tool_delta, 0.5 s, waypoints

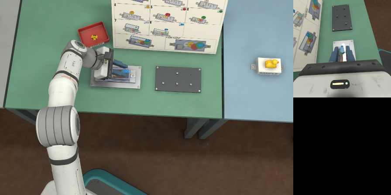R -80 1225 434, 71 71 -3, -5 0 -100, 24. Camera 1291, 1 97 26, 100 -1 0

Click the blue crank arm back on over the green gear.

R529501446500500500521
